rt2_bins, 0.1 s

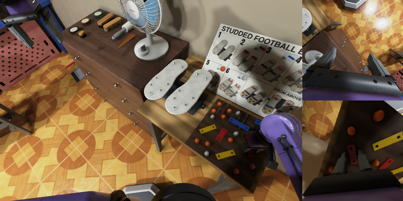R 262 -566 21, 0 0 -100, 15 99 0, 33. L 588 100 417, 0 0 -100, 0 100 0, 94. Base. Camera 111 -238 681, 56 5 -83, -10 -99 -13

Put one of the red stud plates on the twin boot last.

0 128 128 128 128 128 128 167 128 128 128 128 128 128 0 128 128 128
